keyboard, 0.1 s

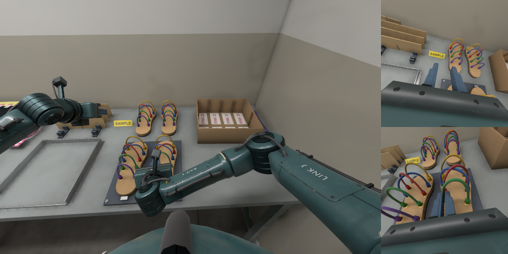R -130 468 333, -17 49 85, 98 0 20, 5. L -344 324 455, 2 60 80, 100 -5 2, 31. Base. Camera 540, 0 66 75, 100 0 0

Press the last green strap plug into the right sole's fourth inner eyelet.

R> f7 x4
